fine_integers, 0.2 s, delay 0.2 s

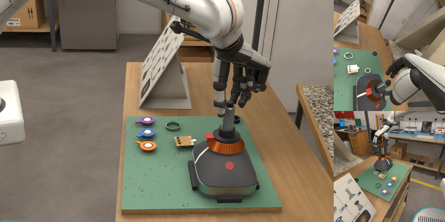R 676 -356 242, 0 1 -100, 86 51 0, 56, tips 21 27 177, 34 105 178, 9 105 178, -14 57 91, -30 57 82. Base. Camera 173 -1197 720, 33 82 -46, 93 -35 3
67601,-35564,24174,-15476,-27280,-60,5632,2130,2733,17674,3374,10495,17830,866,10496,17811,-1399,5728,9140,-3042,5653,8160,0,0,0

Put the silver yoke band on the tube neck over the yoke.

67063,-30822,25785,-15299,-27359,-61,5650,2139,2749,17676,3372,10528,17828,863,10504,17807,-1400,5739,9372,-3041,5597,8414,1,1,0
